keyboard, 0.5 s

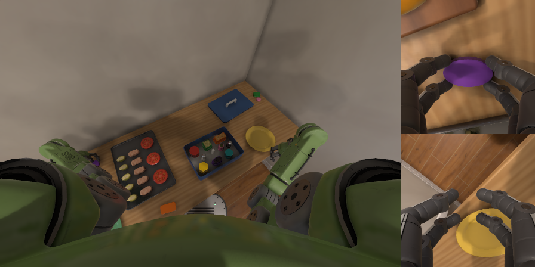R 420 697 247, 0 100 0, -96 0 27, 22, tips 18 -19 147, 18 19 147, -18 19 146, -18 -19 146. L -647 805 235, 0 100 0, -20 0 98, 42, tips 19 29 146, 18 -29 146, -18 -29 146, -18 30 147. Base. Head 0 60. Camera 820, 0 87 49, 100 0 0

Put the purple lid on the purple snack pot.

L> d16 r24 w7 e1 x16 thumb 0 -1 0 index 0 2 -1 middle 0 2 -1 ring 0 -2 -1
